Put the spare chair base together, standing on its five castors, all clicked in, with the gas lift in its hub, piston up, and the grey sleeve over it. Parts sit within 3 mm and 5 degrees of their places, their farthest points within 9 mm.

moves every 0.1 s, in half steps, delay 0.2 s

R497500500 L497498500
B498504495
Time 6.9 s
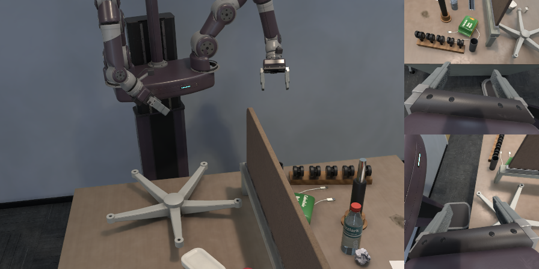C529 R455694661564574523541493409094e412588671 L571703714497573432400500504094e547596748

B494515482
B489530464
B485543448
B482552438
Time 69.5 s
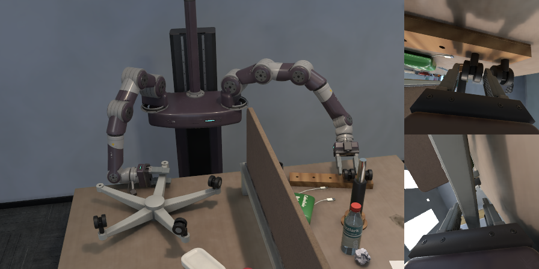C529 R456768651600500491501598521050e407704679 L637770642496564423600499494055e597681708

L497504492
hold
hold
hold
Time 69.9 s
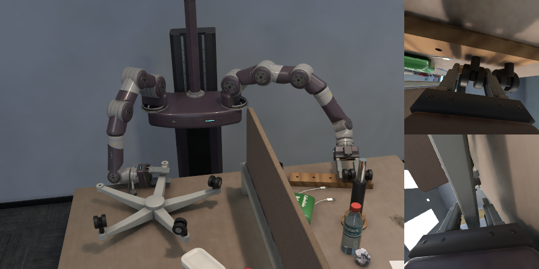C529 R456768651600500491501598521050e407704679 L637772639496564423600499494055e597684706

hold
R497498502
R495498506
R493498508
R495498506
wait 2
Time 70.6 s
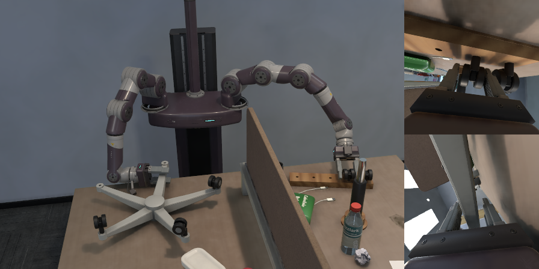C529 R456768652600500491501598521050e406704680 L637772639496564423600499494055e597684706

R498498501500500500460 L498498501500500500460
R498498501500500500460 L498498501500500500460
R497498502500500500468 L498498501500500500460
L498498501500500500490
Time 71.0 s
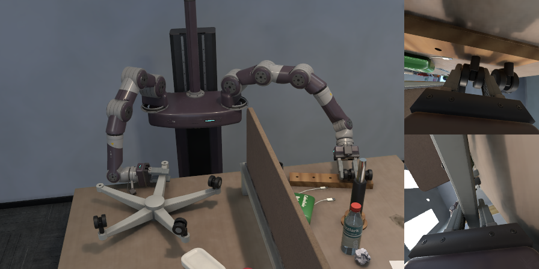C529 R456768652600500491501598521030e406704680 L637772639496564423600499494046e597684706

R498498501 L498498501500500500490
L498498501500500500490
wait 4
R511498501500506500500 L498484501
R524498499500514500500 L498470501
R540498497500524500500 L497452502
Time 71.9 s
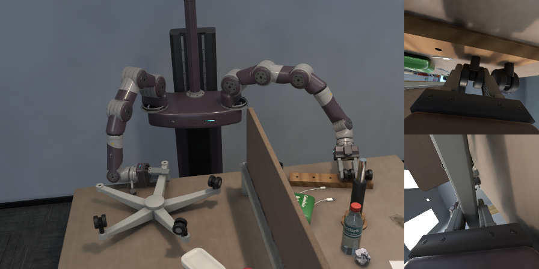C529 R455768652600500491501598521031e406704680 L637772639496564423600499494046e597684706

R549498495500530500500 L494446505
R554498491502532499500 L485448509
R553498487502532499500 L472460516498502501500
R552498482502532499500 L450468526498506501500
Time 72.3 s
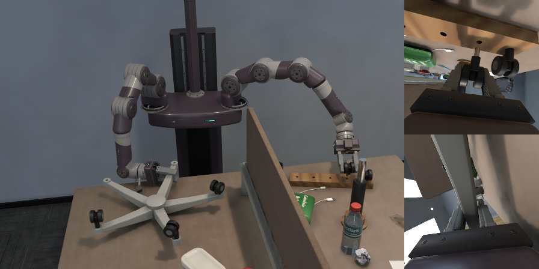C529 R465768650596500472505598519031e411701681 L637763639497564423600499495046e595678706

R550500476500532500500 L428472535
R548500473500532500500 L410470544500508500500
R544500469500532500500 L399468545498510501500
R543500464500532500500 L395468541498510501500
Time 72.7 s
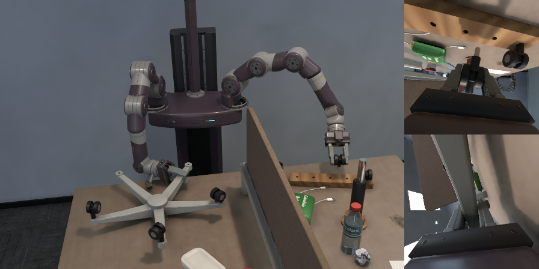C529 R475768646588500452510598518031e424700680 L628757644495563423600499493046e590667709

R541502458500534500500 L393468535498508501500
R536502455501534502500 L391468526500508503500
R532502453501532502500 L388470518500510503500
R526502449501532502500 L386470512498510501500
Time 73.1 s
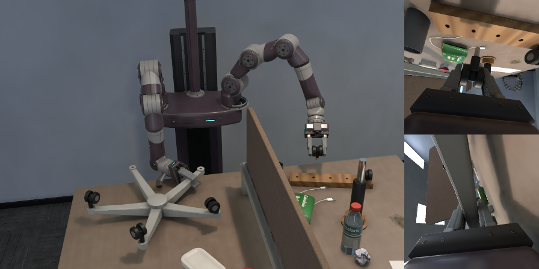C529 R484767638573499431515598514031e440700681 L607751652491562422599499488046e581654713

R523502444501532502500 L385470508498510501500
R517502444501534502500 L386470502498510501500
R513502442501534502500 L386470500498510501500
R509502443501532502500 L385472495498508501500
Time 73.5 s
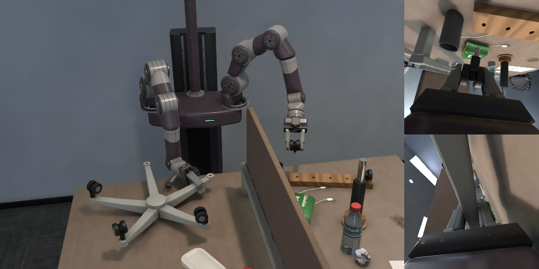C529 R491767625551499414518598510031e455700683 L581744655486562423598499482046e569645715

R504502444501530502500 L385474492498508501500
R499502453503526500500 L385476485498510501500
R497502467503520500500 L386478480498510501500
R498502484 L387482471498510501500
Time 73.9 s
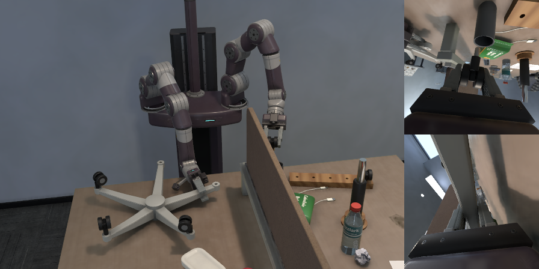C529 R493767614531499405520598506031e465702684 L561739654483561423597499478046e554638715

L389488464498510501500
R497502500 L393494453497510502500
L398500443497510502500
L406508434500508503500
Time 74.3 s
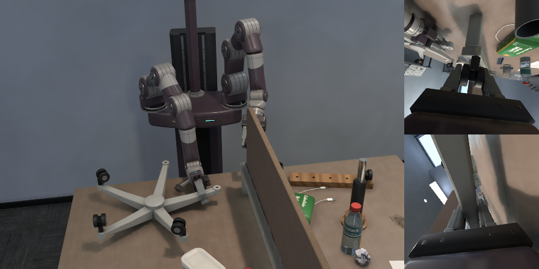C529 R493767609522499402520598504031e468703685 L536736647477561424596499471046e541635714

L413512426498508501500
L419516421498508501500
L422518419498508501500
L427518422498508501500
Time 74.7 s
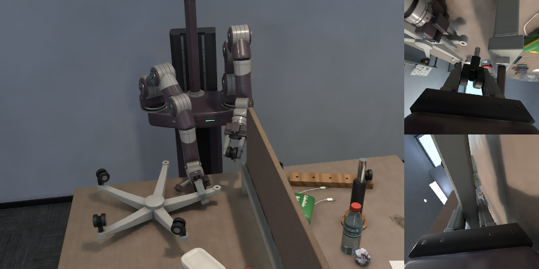C529 R493767609522499402520598504031e468703685 L517738632472560425594500465046e532639705

L435518429498506501500
L450518448497504500500
L467520467497504500500
L483524485
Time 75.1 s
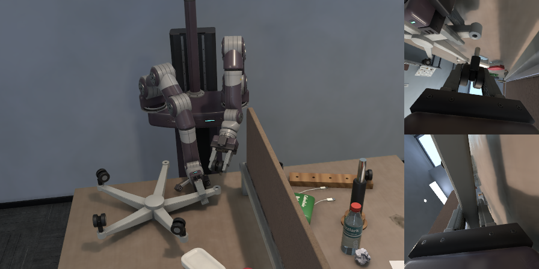C529 R493767609522499402520598504031e468703685 L505742618469560426592500462046e525646693

L494524495
L497516500
hold
hold
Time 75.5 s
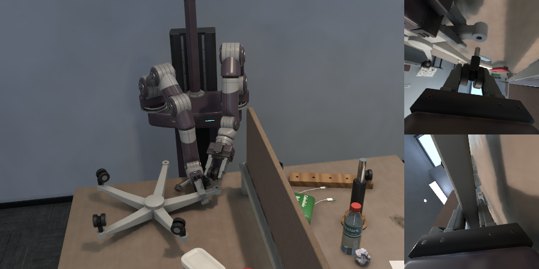C529 R493767609522499403520598504031e468703684 L501747613468559426592500460046e523651688

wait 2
L498504501500500503500
L500510500501500504500
L500514500501500504500
L500516503
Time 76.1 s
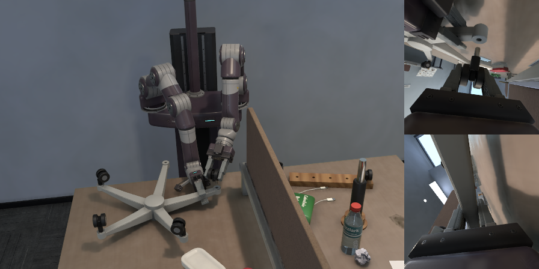C529 R493767609522499403520598504031e468703684 L500748613467559426592501460046e523652687

L500518503
L498518501
L498516501
L500514503
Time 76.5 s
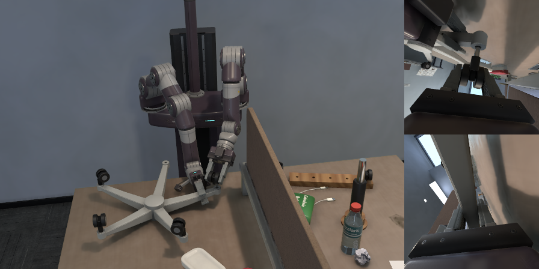C529 R493767609522499403520598504031e468703684 L501752613466558426592503460046e523655685

L500508503
hold
hold
hold
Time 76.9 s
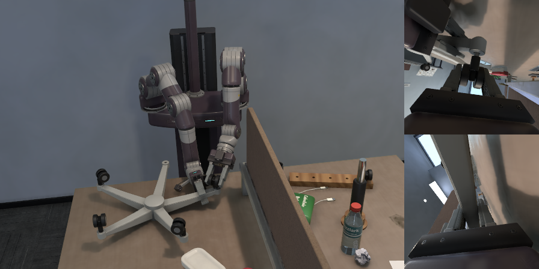C529 R493767609523499403520598504031e468703684 L501755613466558426592503460046e523657683

R498498501 L498504501
R498494501 L498510501
R498486501 L497516500500500500500
R498480501500500500500 L497520500
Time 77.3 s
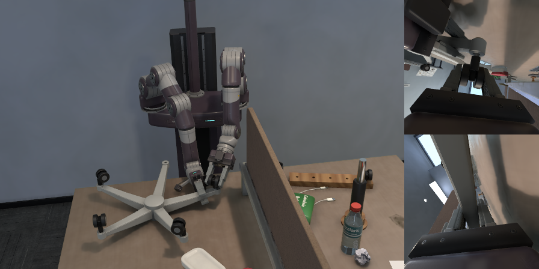C529 R493767609523499403520598504031e468703684 L501756613466558426592503460046e523658683

R500474500 L499526498
R500470500 L499530498
R503466500
L500526503
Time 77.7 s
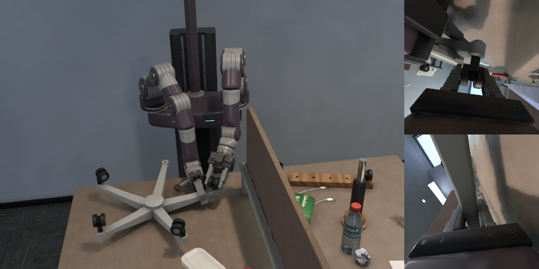C529 R492768609522501403519598506031e468702684 L500757612465558426592504460046e523659682

hold
L501524504
hold
R506462498 L500526503
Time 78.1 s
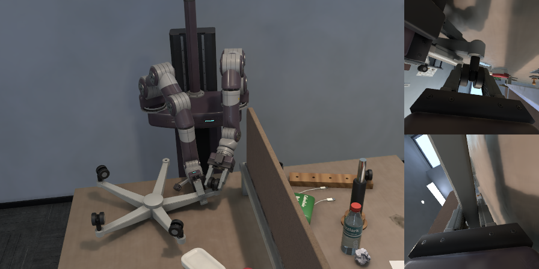C529 R492768610522502403519598507031e468701685 L500758612465558426592504460045e523660681

R506460498 L500528503
R506458498 L500530503
R506456498 L500532503
hold
hold
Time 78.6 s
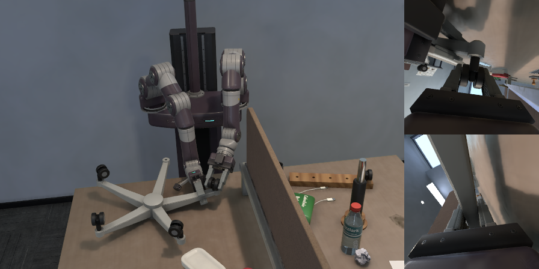C529 R492768610522503403519598508031e468701685 L500758612465558426591504460045e523660681

hold
R506460495 L501522504
R506464495 L502514506
R506476495 L502504509
R506486495 L503496510
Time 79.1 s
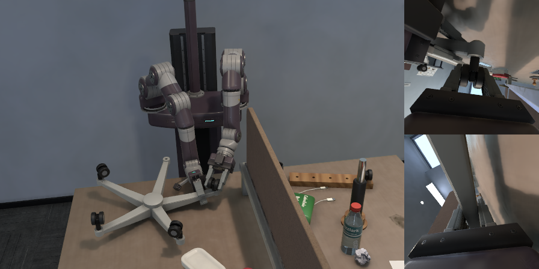C529 R492768610522503403520598508031e468701685 L500758612465557426591504459045e523660681

R505498496 L503494510
R502504496 L500490510
hold
hold
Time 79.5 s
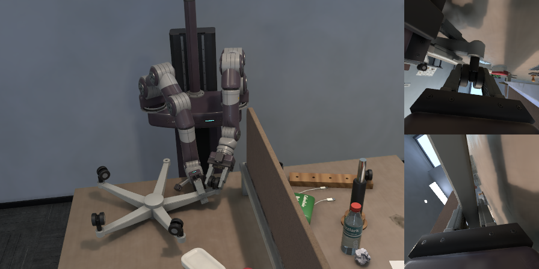C529 R493767610523499403522597505031e468702685 L501757612467557425592501460045e523659682

hold
R498498501500500500500 L500498503500500500500
hold
hold
hold
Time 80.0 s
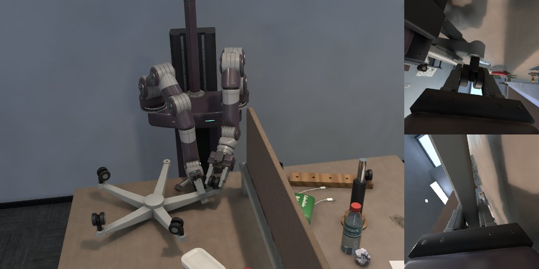C529 R493767610522498403522597504031e468703685 L501756612467557425592500460045e522659682

R500498503500500500500 L500498503500500500500
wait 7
R500498503500500500519 L500498503500500500510
hold
hold
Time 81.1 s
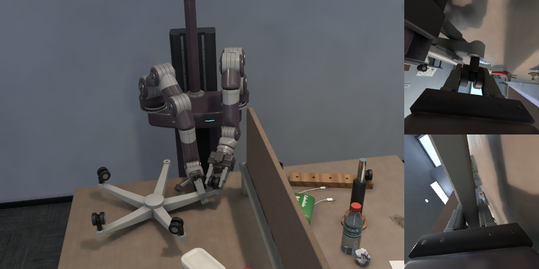C529 R493767610522498403522598503031e468703685 L501757612467557425592501460048e523659682

L498498501
L498496501
R496502511502500503500 L501486512504500502500
R496504524 L507474525505500504500
R494500548501502502500 L515460539
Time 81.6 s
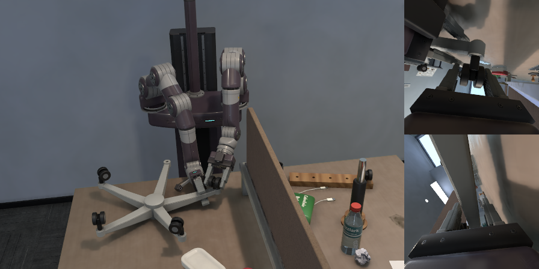C529 R493767610522499403522598504050e468703685 L501756613467557425592501460055e523659682

R491494567500504500500 L524452550
R491490567498504501500 L537450557
R494486550498504501500 L549454561502498499500
R495472529 L564458564502496499500
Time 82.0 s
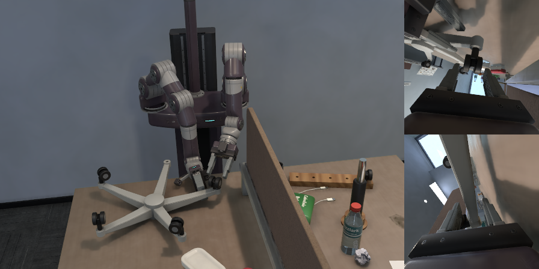C529 R491767621521500402520598505050e470700688 L505748621466558426592503460055e525651689

R497452515499502498500 L574460569502494499500
R495432509 L579460573502492499500
R493418508500500500500 L581460572502492499500
R485424514500492500500 L585464568502494499500
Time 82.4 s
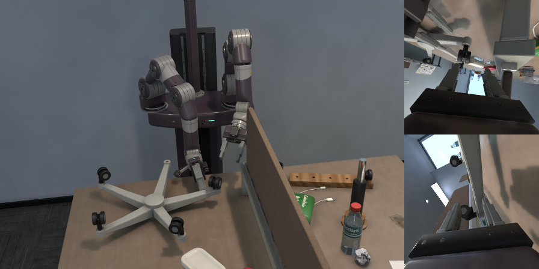C529 R490760626519500402520598504050e472694692 L519739635469559425593503463055e532641701

R477440520499484498500 L592470563503494498500
R468460527499476498500 L600480554503492498500
R460472533500468500500 L605490545503492498500
R455486540500464500500 L608500535502492499500
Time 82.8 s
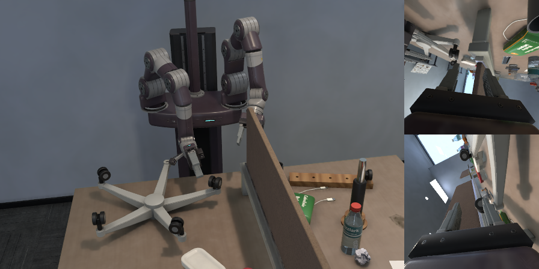C529 R487746630527500404520598506050e466680695 L537732648472560425595503467055e540634715

R453496544499460498500 L612508527502492499500
R453500544499460498500 L615516518503492498500
R450500543499460498500 L614522510502492496500
R449500542499460498500 L614526503502492496500
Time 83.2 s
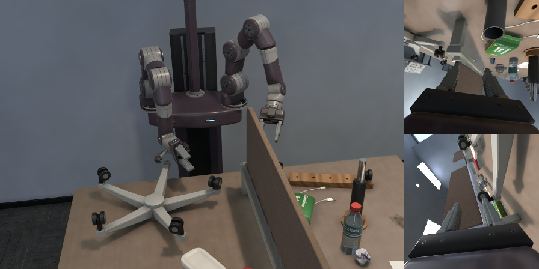C529 R478744638550501414517598511050e450675691 L559733655476561424596503472055e550634719

R445500540499458498500 L614530500502492499500
R439498539499458498500 L614532498502490499500
R435498537499458498500 L614532498502490496500
R431500535499460498500 L613530496502492496500
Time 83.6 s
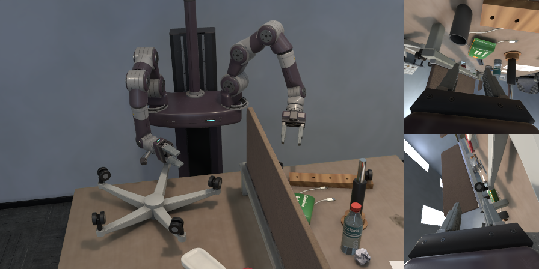C529 R467744646573500431514598515050e427676689 L583739656480562424597503477055e565640717

R426500532499460498500 L612530497502492499500
R422500527500460500500 L612530497502492499500
R421500526500462500500 L613530496500492497500
R436502522500470500500 L615530495500492497500
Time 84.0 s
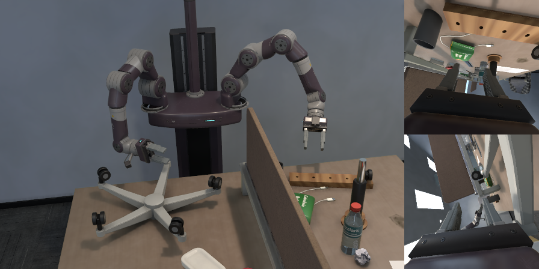C529 R452744653589499454510598518050e408678692 L606745655484563424598502481055e579650716

R457502516500478500500 L613528496500490497500
R479500509 L614528498500490497500
R491500505 L613528496500492497500
R497498502498498501500 L609528497500492497500
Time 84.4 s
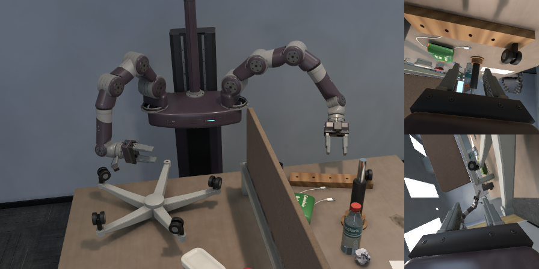C529 R441745656596500472506598520050e398681692 L629752654488564424599502486055e591663715

L599524497500492497500
L572518498500494497500
L547510499
L523504500500496497500
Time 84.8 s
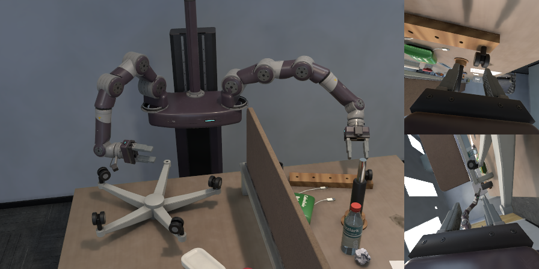C529 R441745656596500473505598520050e398681692 L649757653492565424599501490055e600679715

hold
hold
hold
hold
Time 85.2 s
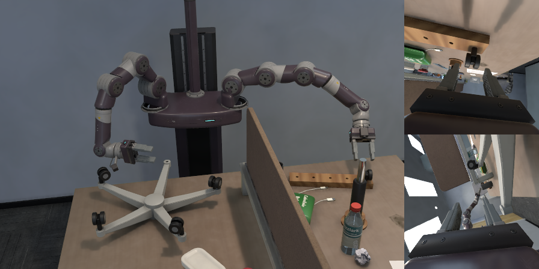C529 R440745656596500473505598520050e397681692 L655759652494565424600500492055e602686715

R509502508500510500500 L499500498500500500505
R515506513500518500500 L499504493
R517514515500518500500 L499510486498498501500
R514526512500512500500 L498518478
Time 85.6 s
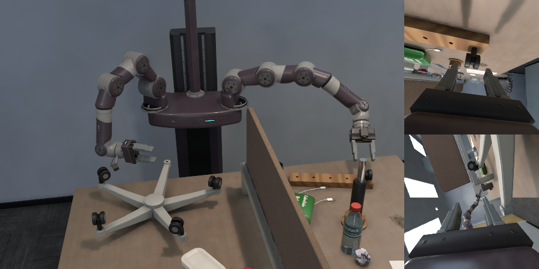C529 R442745657595500469506598520050e398680693 L655759652494565424600500492060e602686715

R505548504502496499500 L496520472
R496566495502482499500 L495522471500498500500
R494572489500474500500 L495522471
R497570490498474501500 L496522472
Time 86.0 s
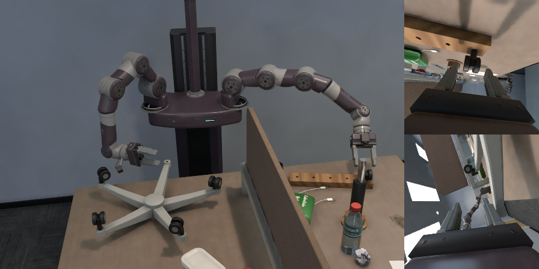C529 R444751658593500464507598519050e398685693 L655763648494565424600501493060e602691713

R511554491500480500500 L497520477
R525536493500486500500 L497516480
R542518493501490502500 L498514481
R552508492501494502500 L498514484
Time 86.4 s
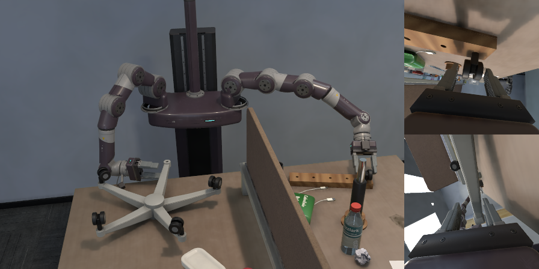C529 R445766656598499482504598521050e398701686 L654768641495565424600501494060e602697709

R548502493498496501500 L497510487
R535498496 L497506490
R516496498500500500500
R503498500
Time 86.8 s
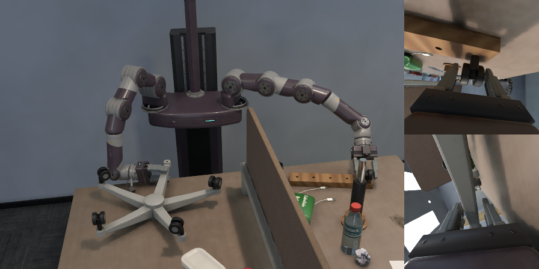C529 R456768654599500487503598520050e405703682 L654772637495565424600501494060e601702707

R498498501
hold
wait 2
R498500501500500500460 L498496501499500498460
R498500501500500500460 L498496501499500498460
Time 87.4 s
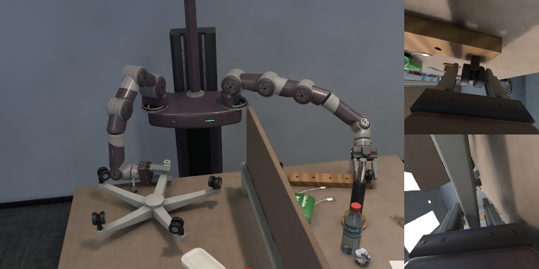C529 R457767654599500487503598521050e406703681 L654772637495565424600501494060e601703707

R498498501500500500460 L498496501500500500460
R498498501500500500490 L498498501500500500490
R498498501500500500490 L498496501500500500490
R498498501500500500490 L498496501500500500490
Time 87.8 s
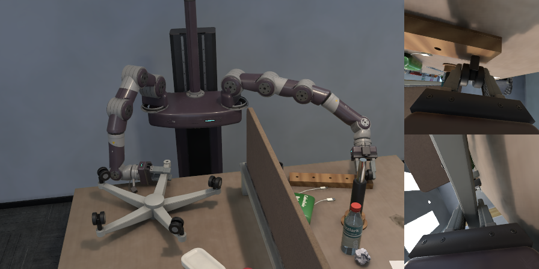C529 R457768654599500487502598521030e406703681 L654772637495565424600500494046e601703707

hold
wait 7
R509498498500506500500 L498482501
R522498493500514500500 L498466501
R536498487500524500500 L497452502
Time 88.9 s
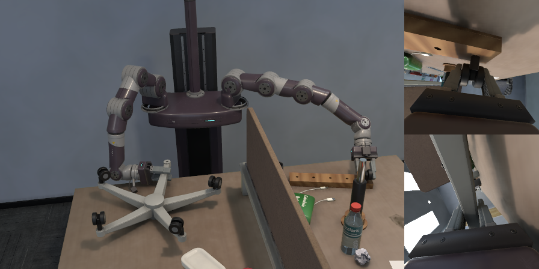C529 R457768654599500487502598521031e406703681 L654772637495565424600500494046e601703707

R545498483500528500500 L492448503
R550498479500532500500 L482450509
R547498476500532500500 L467460513500502500500
R545498473500532500500 L440468521500504500500
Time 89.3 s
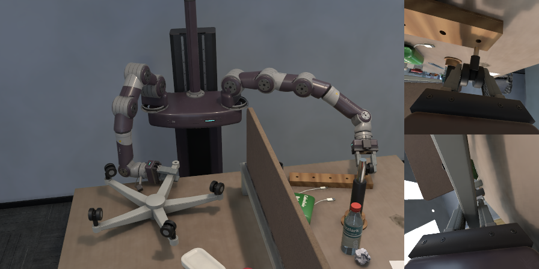C529 R466768650595500469506598520031e412701681 L654762637495565424600500494046e601695707

R544498469500530500500 L417470526498506501500
R542498465500530500500 L399468530498508501500
R539498462500532500500 L392468530500508500500
R538500461500532500500 L388468531501510502500
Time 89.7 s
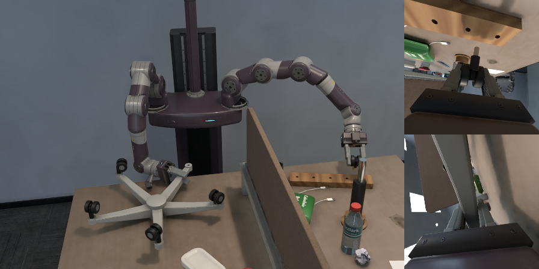C529 R476768643585500447511598517031e424700680 L641756641494564423600500492046e596678708

R535500458500532500500 L386470530500510503500
R531500456500532500500 L386470525498510501500
R529500452501532502500 L386470522498508501500
R528500451501532502500 L386470522498508501500
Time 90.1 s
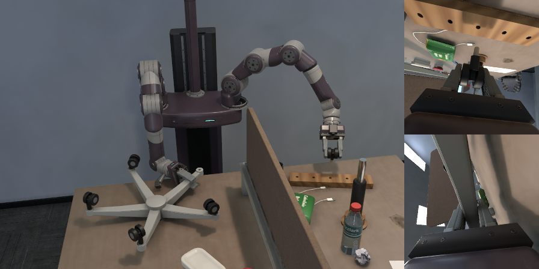C529 R483767636571500430515598515031e440700681 L621750647491564423599500488046e586660711

R525500450501532502500 L386470522498508501500
R521500449500532503500 L386470522498510501500
R518500448500532503500 L385472521500510503500
R514500446501532502500 L384472516500508503500
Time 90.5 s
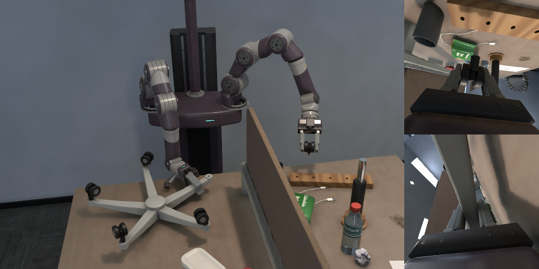C529 R490767624550500413518598510031e455700683 L595744652487563423599500483046e574648714

R511500449500530500500 L384474514498508501500
R507500457500524500500 L383476509498510501500
R505502471500516500500 L381478503498510501500
R502502486500508500500 L381480493498510501500
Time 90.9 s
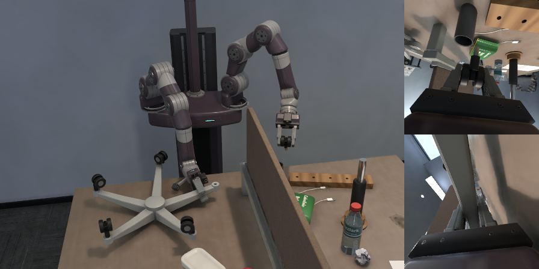C529 R493767612528499404520598505031e465702684 L572738655483562423598500478046e561640716

R500502497 L383484482497510502500
L385490472497510502500
L389496462498508501500
L394500448498508501500
